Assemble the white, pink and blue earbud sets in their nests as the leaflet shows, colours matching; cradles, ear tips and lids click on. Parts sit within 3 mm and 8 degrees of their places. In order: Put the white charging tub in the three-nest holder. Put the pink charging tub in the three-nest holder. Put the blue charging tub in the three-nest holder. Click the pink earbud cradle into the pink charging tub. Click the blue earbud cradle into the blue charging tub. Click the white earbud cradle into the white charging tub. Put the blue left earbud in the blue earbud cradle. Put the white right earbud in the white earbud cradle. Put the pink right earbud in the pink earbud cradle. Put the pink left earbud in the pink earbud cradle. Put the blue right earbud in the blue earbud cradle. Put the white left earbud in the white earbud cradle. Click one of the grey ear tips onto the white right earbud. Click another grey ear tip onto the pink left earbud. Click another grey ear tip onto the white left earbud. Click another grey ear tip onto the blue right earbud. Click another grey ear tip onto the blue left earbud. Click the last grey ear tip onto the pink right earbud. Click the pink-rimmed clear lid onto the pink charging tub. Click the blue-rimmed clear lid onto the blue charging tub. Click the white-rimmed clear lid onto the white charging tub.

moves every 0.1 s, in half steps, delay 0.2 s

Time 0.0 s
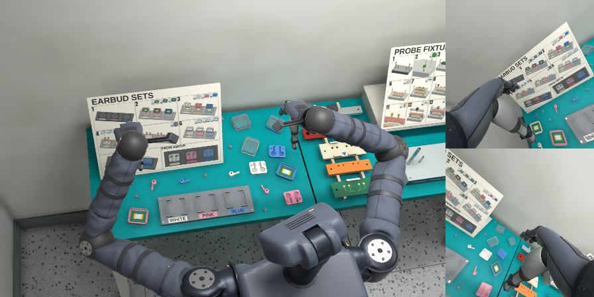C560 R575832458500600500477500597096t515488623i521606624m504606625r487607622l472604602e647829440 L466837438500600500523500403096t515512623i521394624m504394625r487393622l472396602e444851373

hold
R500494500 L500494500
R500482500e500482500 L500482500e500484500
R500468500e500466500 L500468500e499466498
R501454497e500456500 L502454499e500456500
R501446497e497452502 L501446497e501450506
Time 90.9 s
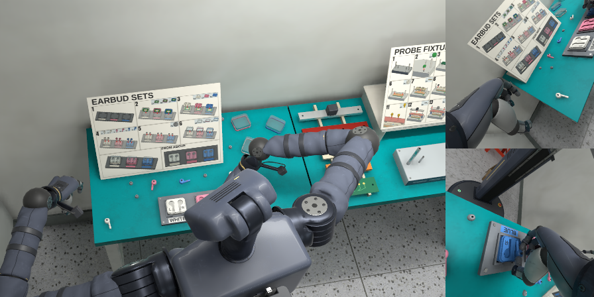C560 R538909439472594518468508406006t518531607i518560607m506544571r490541563l479540557e624823444 L417884418500600501467501406040t515491624i515415625m506457574r490460566l479461560e401835316

hold
hold
hold
hold
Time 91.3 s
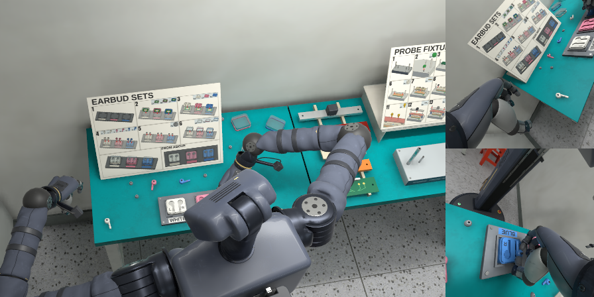C560 R538909439480598509466502406006t518531607i518560607m506544571r490541563l479540557e620824446 L417883418500600501467501406040t515491624i515415625m506457574r490460566l479461560e401835316

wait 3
R500498500
R500494500501500502500
R502486499511506515500
R503482498521512529500
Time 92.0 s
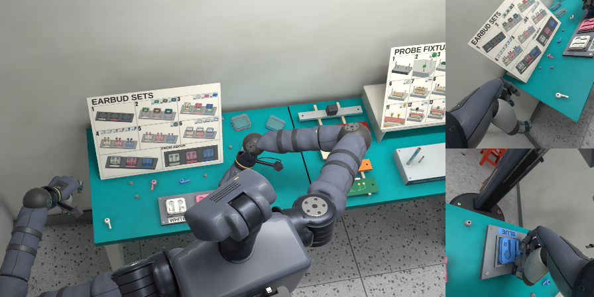C560 R538909439480598509466502406006t518531607i518560607m506544571r490541563l479540557e620824446 L417884418500600501467501406040t515491624i515415625m506457574r490460566l479461560e401835316

R505482497525514532500
R503486498519512526500
R500492500511506515500
hold
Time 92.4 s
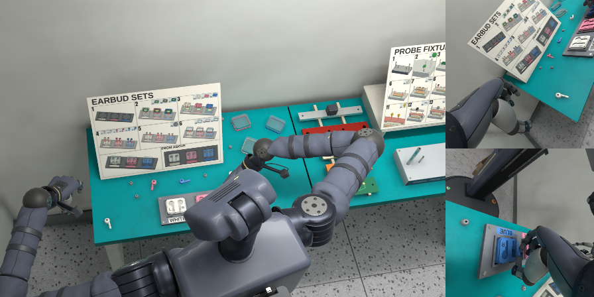C560 R538905439464590525457508410006t518531607i518560607m506544571r490541563l479540557e632822438 L417883417500600501467501406040t515491624i515415625m506457574r490460566l479461560e401835316

R498500501501500502500
hold
hold
hold
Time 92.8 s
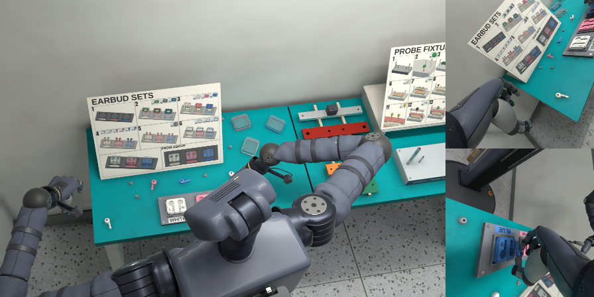C560 R537905440460587528455509411006t518531607i518560607m506544571r490541563l479540557e633822437 L417884418501600500467501406040t515491624i515415625m506457574r490460566l479461560e401835316

hold
R500508500
R502514499500498500500
R502514499
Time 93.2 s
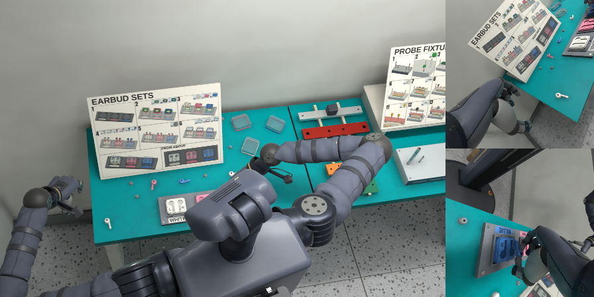C560 R538905440460587528455509411006t518531607i518560607m506544571r490541563l479540557e633823437 L417883418500600501467501406040t515491624i515415625m506457574r490460566l479461560e401835316

R500510500500496500500
R500506500500486500500
R500502500501478497500e485498513
R500502500501486490500
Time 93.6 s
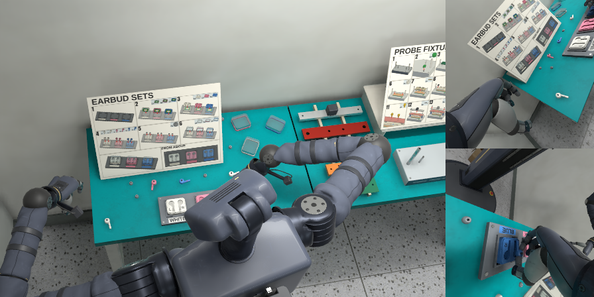C560 R538908439459587527458509410006t518531607i518560607m506544571r490541563l479540557e632824438 L417883418500600501467501406040t515491624i515415625m506457574r490460566l479461560e401835316

R498504501501502481500
R497504499495508475500
R497504499491508475500
R498504501486506483500
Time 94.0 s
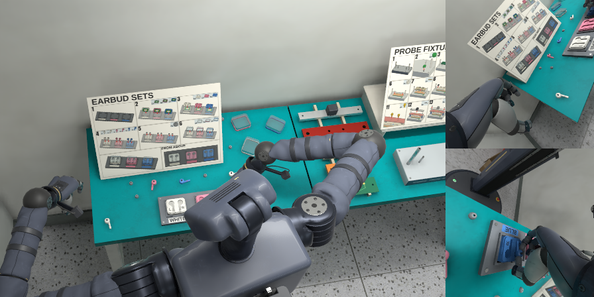C560 R538908439466591525465512407006t518531607i518560607m506544571r490541563l479540557e627823442 L417883418500600501467501406040t515491624i515415625m506457574r490460566l479461560e401835316

R499504503483502491500
R501504502487500498500
hold
hold
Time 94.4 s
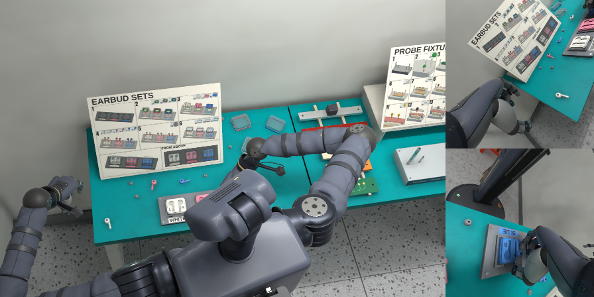C560 R538909439477596515463506407006t518531607i518560607m506544571r490541563l479540557e623824444 L417883418500600501467501406040t515491624i515415625m506457574r490460566l479461560e401835316

hold
hold
R500502500
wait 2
Ri500499500
R500500500i500499500
R500498500t500498500i500502500
R500494500t500497500i500503500
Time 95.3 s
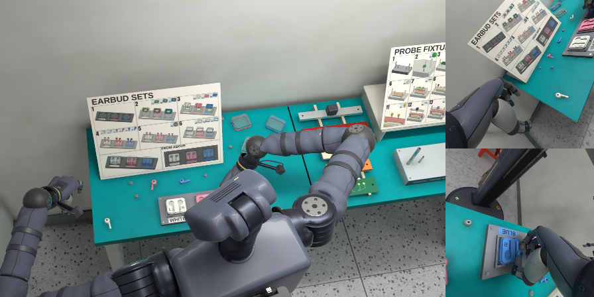C560 R538909439477596514463505407006t518531607i518560607m506544571r490541563l479540557e623824444 L417883418500600501467501406040t515491624i515415625m506457574r490460566l479461560e401835316

R500486500t500495502i500504500
R498480501t500495500i499506500m500500501r500500501l500500501
R485484511498498497500t500497499i499505500m500500502r500500502
R473494525494496490500t499499499i499504500m500500503l500500502
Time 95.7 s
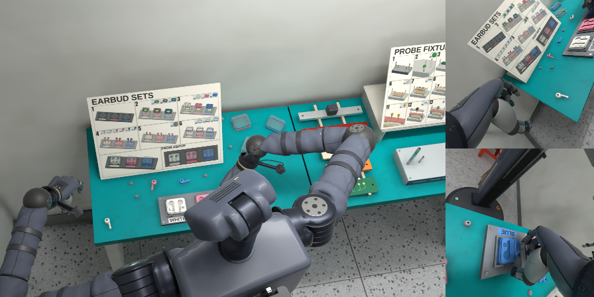C560 R538907439477596514463505407011t518527608i518563607m506544571r490541563l479540557e624823444 L417883418501600501467501406040t515491624i515415625m506457574r490460566l479461560e401835316

R472502552490494483500r500500502e436498533
R481506577488494479500e423502534
R503510583487494477500r500499501e436502525
R524514571488494479500
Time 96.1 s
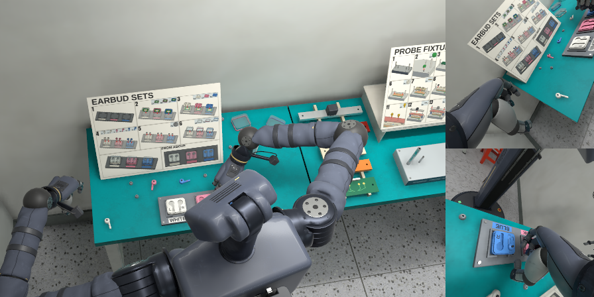C560 R533906447485599509467503406016t517525607i517568607m506543574r490541565l478540559e611823451 L417883418500600501467501406040t515491624i515415625m506457574r490460566l479461560e401835316

R528512551493494483500
R522510531496496489500
R513506515
hold
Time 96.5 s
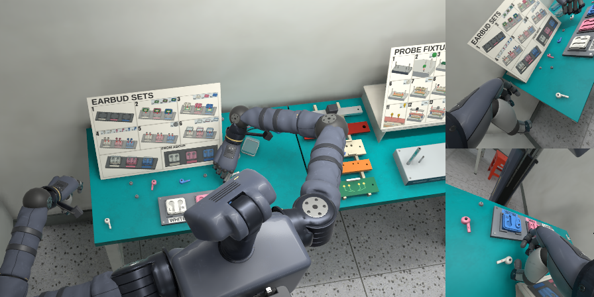C560 R538909461499600500471500404016t517525607i517568607m506543574r490540566l478540559e603825453 L417883418500600501467501406040t515491624i515415625m506457574r490460566l479461560e401835316

R500500500
hold
hold
hold
hold
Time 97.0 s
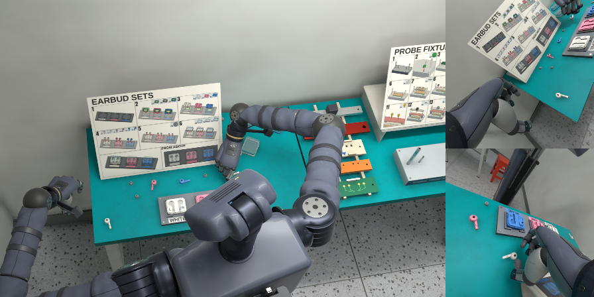C560 R539909462500600500471500404016t517525607i517568607m506543574r490540566l478540559e602825453 L417883418500600501467501406040t515491624i515415625m506457574r490460566l479461560e401835316

R500512500500502500500
R500522500500504500500
R502528499
R500526500500502500500
R500522500
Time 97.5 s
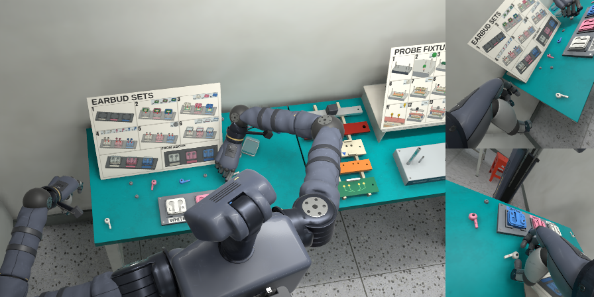C560 R539913462500600500470500405016t517525607i517568607m506543574r490540566l478540559e602827453 L417883418500600501467501406040t515491624i515415625m506457574r490460566l479461560e401835316

R500514500
hold
hold
Rt501504500i501496501
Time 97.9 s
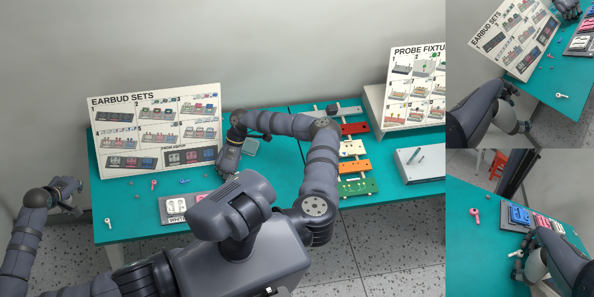C560 R539916462500600500469500405016t517525607i517568607m506543574r490540566l478540559e601829452 L417883418500600501467501406040t515491624i515415625m506457574r490460566l479461560e401835316

R500498500t501505500
Ri501495501
Rt500503500i500495500
Ri500495500
Rt500502500
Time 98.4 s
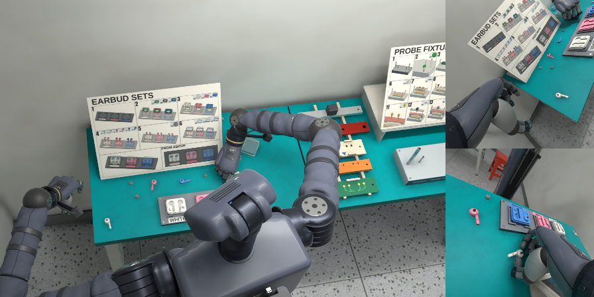C560 R539916462500600500469500405009t518530607i518564608m506543574r490540566l478540559e601829452 L417884418500600501467501406040t515491624i515415625m506457574r490460566l479461560e401835316

Rt500502500
Rt500500499i500498499
Rt500499499m500500498r500500498l501500499
Rt500501499i500497499l501500498
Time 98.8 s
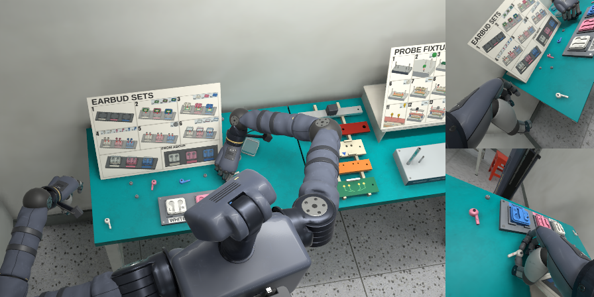C560 R539916462500600500469500405006t517531607i518561608m506543574r490540566l478540559e601829452 L417883418500600501467501406040t515491624i515415625m506457574r490460566l479461560e401835316

Rm500500498r500501498
Rm500500498r500501498
Rl500500499
hold
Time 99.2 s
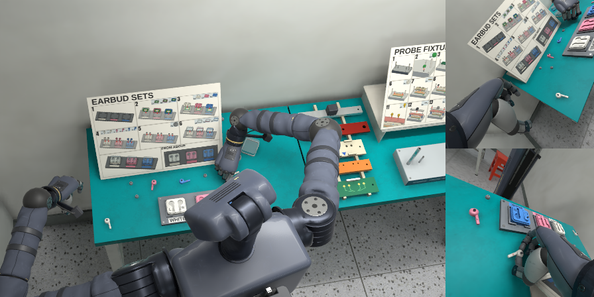C560 R539916462500600500469500405005t517531606i518560608m506543571r490541563l479540557e601829452 L417883418500600501467501406040t515491624i515415625m506457574r490460566l479461560e401835316

R500498500
R500492500
R498484501500502500500e504486503
R493472495501510502500e513478502
R484462488502520503500
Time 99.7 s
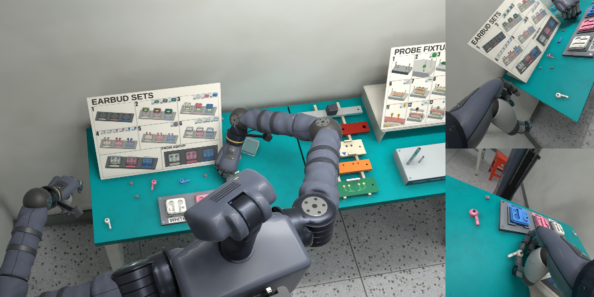C560 R539915462500600500469500405005t517531606i518560608m506543570r490541563l479540556e601829452 L417884418500600501467501406040t515491624i515415625m506457574r490460566l479461560e401835316

R474458478502534503500
R466462471503546505500
R459478468504554507500
R456492467504556507500e526490493
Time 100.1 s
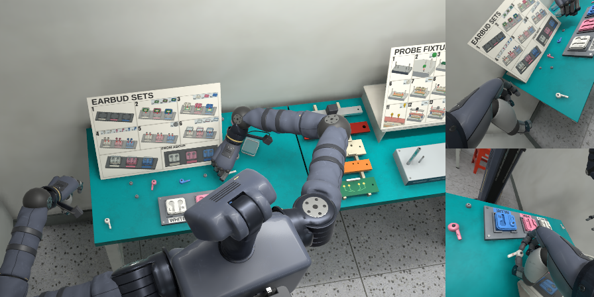C560 R534907459499600502451501413005t517531606i518560608m506543570r490541563l479540556e606824452 L417884418500600501467501406040t515491624i515415625m506457574r490460566l479461560e401835316

R456500467505556504500e519482496
R457500469506556503500e507480501
R463500470505548504500e496480505
R467500475505540504500
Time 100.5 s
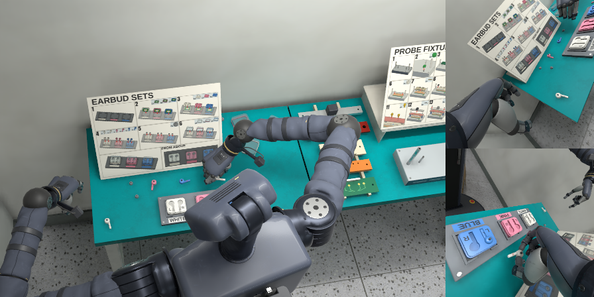C560 R525905452497600507419502441005t517531606i518560608m506543570r490541563l479540556e612821451 L417884418501600500467501406040t515491624i515415625m506457574r490460566l479461560e401835316

R471500477505536504500e486484508
R471500477504536503500e496514500
R472500474503536501500e506550490
R472500479505536502500e509568483
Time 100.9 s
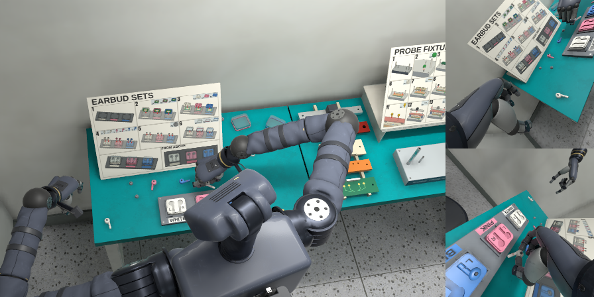C560 R517905446498599512404501471005t517531606i518560608m506543570r490541563l479540556e610818452 L417884418501600501467501406040t515491624i515415625m506457574r490460566l479461560e401835316

R468500479507542501500
R459500472507550501500
R453500469509556500500
R453500469509558500500
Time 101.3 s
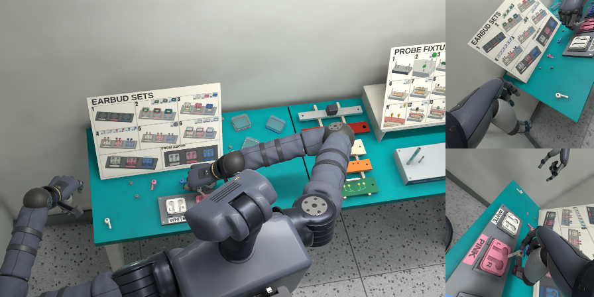C560 R510905441502599515400502502005t517531606i518560608m506543570r490541563l479540556e608834449 L417883418500600501467501406040t515491624i515415625m506457574r490460566l479461560e401835316

R456498470509556500500
R459498472508550498500
R468500476505540497500
R480502484503526498500e447524491
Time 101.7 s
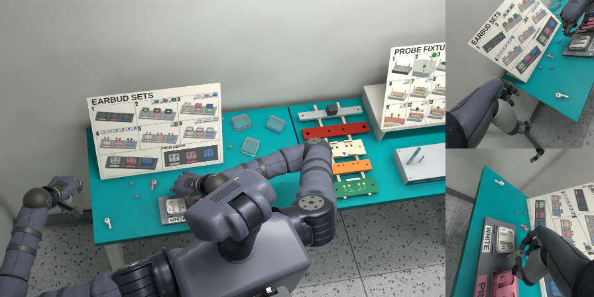C560 R500905434510598518409501542005t517531606i518560608m506543570r490541563l479540556e593850445 L417883418500600501467501406040t515491624i515415625m506457574r490460566l479461560e401835316

R489502492503514498500
hold
hold
hold
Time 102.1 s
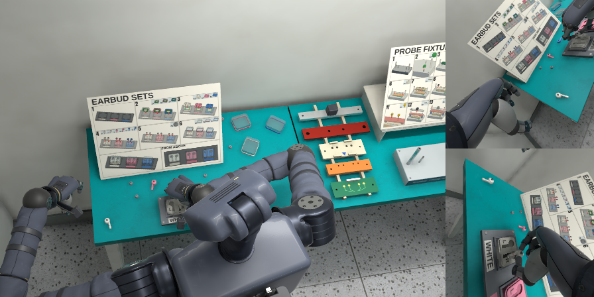C560 R497905432513597519416501554005t517531606i518560608m506543570r490541563l479540556e586853444 L417884418500600501467501406040t515491624i515415625m506457574r490460566l479461560e401835316

hold
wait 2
R500508500
R501514502498500501500
R501514502
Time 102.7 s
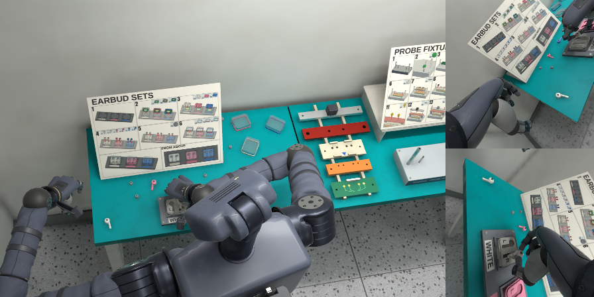C560 R497906432513597519416501554005t517531606i518560608m506543570r490541563l479540556e586853444 L417883418500600501467501406040t515491624i515415625m506457574r490460566l479461560e401835316

R501510502500504500500
R502506499500514500500
R502502499499522503500
R502502499496514509500
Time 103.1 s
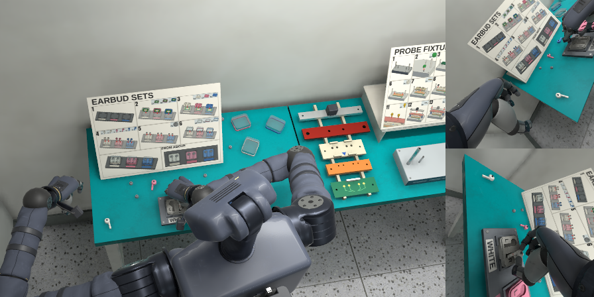C560 R498908433513597518417501556005t517531606i518560608m506543570r490541563l479540556e586854443 L417883418500600501467501406040t515491624i515415625m506457574r490460566l479461560e401835316

R502502499494500517500
R503504501488492520500
R504506503483492519500
R503506501480494509500e530484504
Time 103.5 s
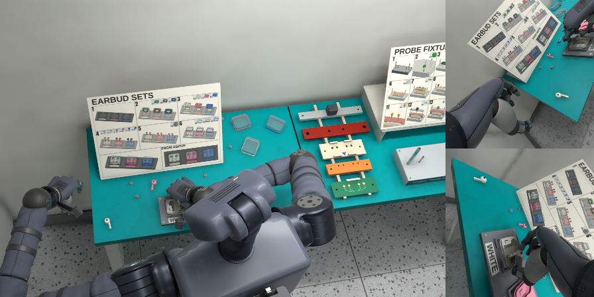C560 R497909432504599512421496561005t517531606i518560608m506543570r490541563l479540556e591856441 L417883418501600501467501406040t515491624i515415625m506457574r490460566l479461560e401835316

R500504500480498502500
R498504501488500500500
hold
hold
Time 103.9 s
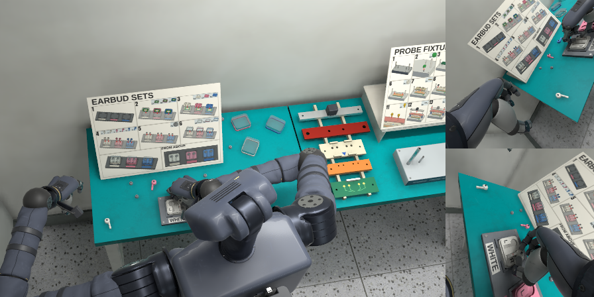C560 R497910432499600499419500559005t517531606i518559608m506543570r490541563l479540556e595854442 L417884418500600501467501406040t515491624i515415625m506457574r490460566l479461560e401835316

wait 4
Ri500499500
R500500500t500499500i500499500
R500498500t500498500i500502500
R501494502t500497500i500503500
R500484500t500496501i500504500
R497478499t500495500i499507500m500500501r500500501l500500501
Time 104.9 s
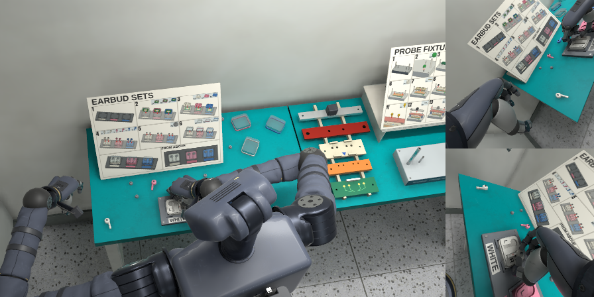C560 R497910432499600499419500559006t517530607i518560608m506543570r490541563l479540556e595854442 L417883418500600501467501406040t515491624i515415625m506457574r490460566l479461560e401835316

R485482497t500497500m500500502r500500502l500500502
R466488496499502498500m500500503
R440496499499504498500r500500502e434506505
R420500508500504500500m500500502l500500501e418504505
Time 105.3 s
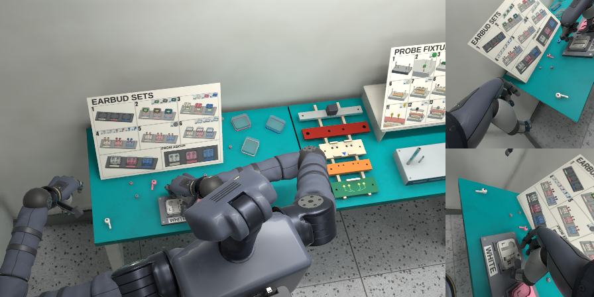C560 R495906432499600499419500559015t517525607i517568608m506543572r490541564l479540558e591853443 L417883418500600501467501406040t515491624i515415625m506457574r490460566l479461560e401835316

R420502533502504499500
R432506559502504499500
R456512573501504502500
R481516573501504502500
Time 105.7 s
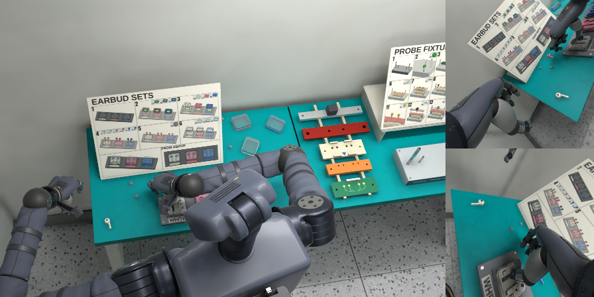C560 R481906435501600499421501562016t517525607i517568608m506543574r490541565l478540559e578854444 L417884418501600501467501406040t515491624i515415625m506457574r490460566l479461560e401835316

R496514558
R499508539e501490506
R502504520
hold
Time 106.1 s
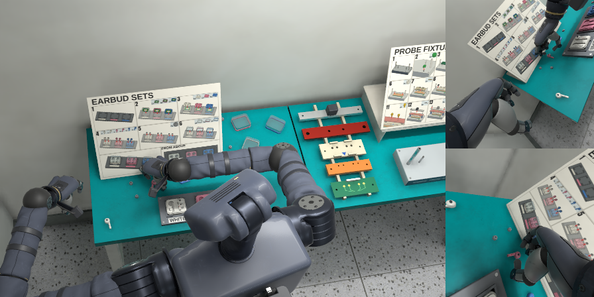C560 R475909449501600499423501563016t517525607i517568608m506543574r490541565l478540559e574852444 L417883418500600501467501406040t515491624i515415625m506457574r490460566l479461560e401835316

hold
hold
hold
hold
hold
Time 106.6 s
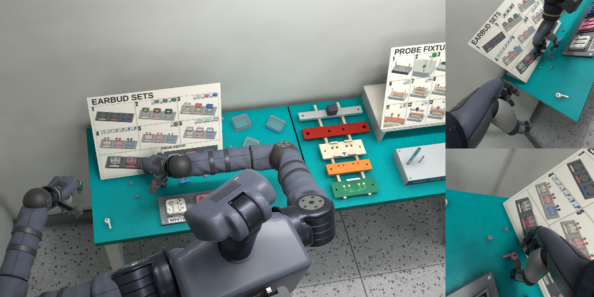C560 R475909452500600500423500564016t517525607i517568608m506543574r490541565l478540559e574851445 L417884418500600501467501406040t515491624i515415625m506457574r490460566l479461560e401835316

R500512500
R500524500
R500528500
R500526500
R502520499
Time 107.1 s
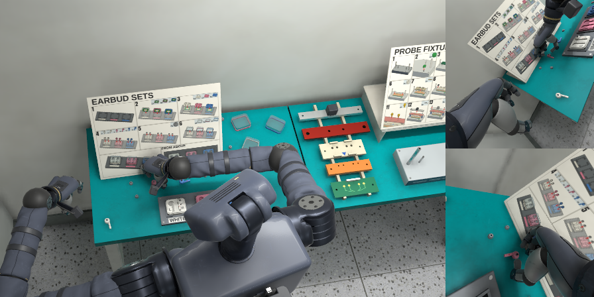C560 R475913452500600500423500564016t517525607i517568608m506543574r490541565l478540559e574852444 L417883418500600501467501406040t515491624i515415625m506457574r490460566l479461560e401835316

R501514497
hold
R500502500
Ri500501500
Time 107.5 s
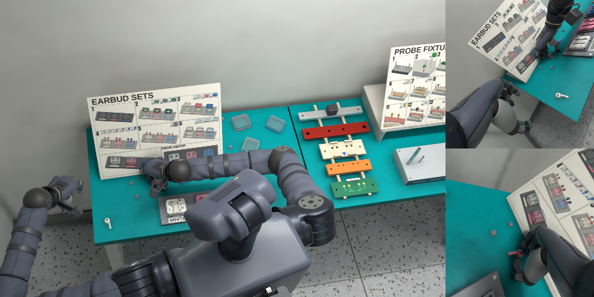C560 R475916452500600500423500563016t517525607i517568607m506543574r490541565l478540559e574855443 L417883418500600501467501406040t515491624i515415625m506457574r490460566l479461560e401835316

hold
Rt500505500i500496501
R500500500
R501498502t500505500
Ri501495500
Ri501495500
Rt500501500
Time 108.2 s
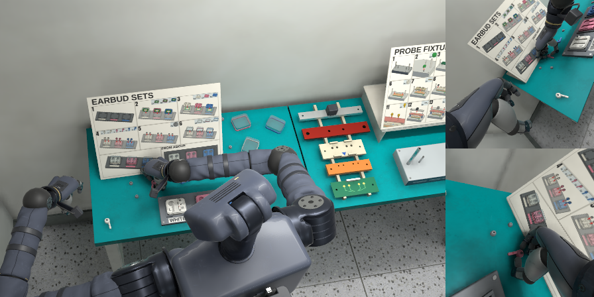C560 R475916452500600500423500563009t517530607i517565608m506543574r490541565l478540559e574854443 L417884418501600501467501406040t515491624i515415625m506457574r490460566l479461560e401835316

Rt500502500
Rt500500499i500498499
Rm500500498r500500499l501500499
Rt500501499i500497499m500500497r500500498l501500498
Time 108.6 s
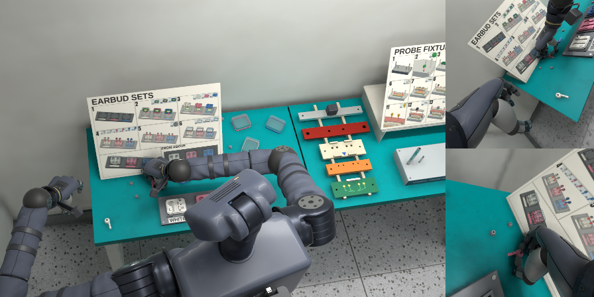C560 R475916452500600500423500564006t517531607i518561608m506543574r490541565l478540559e574854443 L417883418501600501467501406040t515491624i515415625m506457574r490460566l479461560e401835316

hold
Rm500500498r500500498
Rl500500499
hold
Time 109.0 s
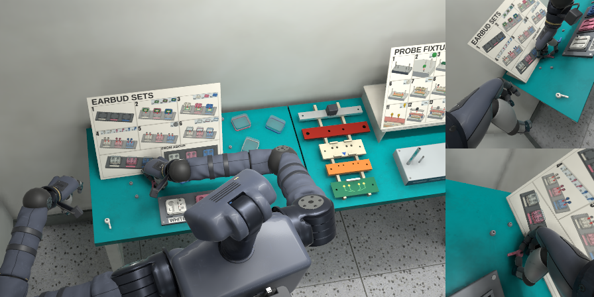C560 R475916452500600500423500564005t517531606i518560608m506543571r490541564l479540557e574854443 L417883418500600501467501406040t515491624i515415625m506457574r490460566l479461560e401835316

hold
R500492500
R503484498
R517470493502498499500
R534460488503496498500
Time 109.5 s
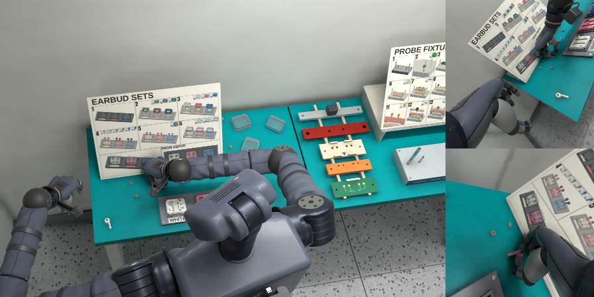C560 R475915452500600500423500564005t517531606i518560608m506543570r490541563l479540557e574854443 L417884418501600501467501406040t515491624i515415625m506457574r490460566l479461560e401835316

R559458483506492494500e551474517
R579464474507490492500e566472516
R591478470509488491500e576478508
R596494467509488492500e580486499
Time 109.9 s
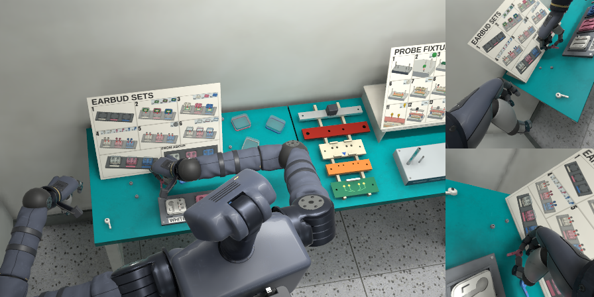C560 R487906448504600504420500559005t517531606i518560608m506543570r490541563l479540557e585849446 L417883418501600501467501406040t515491624i515415625m506457574r490460566l479461560e401835316

R597500469509488492500
R597502469509488491500
R589502471507488492500
R575502474506490494500
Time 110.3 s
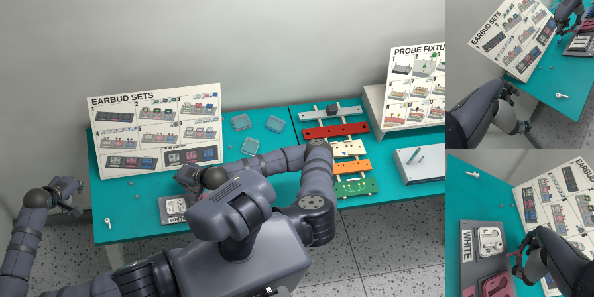C560 R506905442508599512415500553005t517531606i518560608m506543570r490541563l479540557e598847445 L417884418501600501467501406040t515491624i515415625m506457574r490460566l479461560e401835316

R555502480504494495500
R536500487504496495500
R518500495
hold
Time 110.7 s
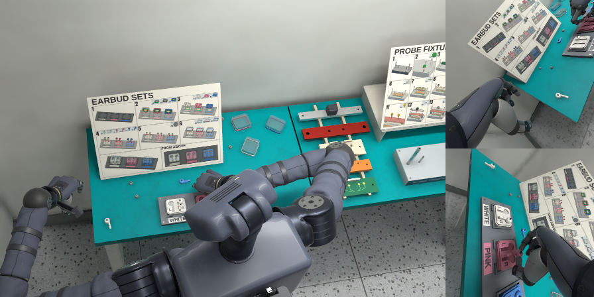C560 R521905437511598517412501547005t517531606i518560608m506543570r490541563l479540557e613844442 L417883418501600501467501406040t515491624i515415625m506457574r490460566l479461560e401835316

hold
hold
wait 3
R500508500499502503500
R501514502
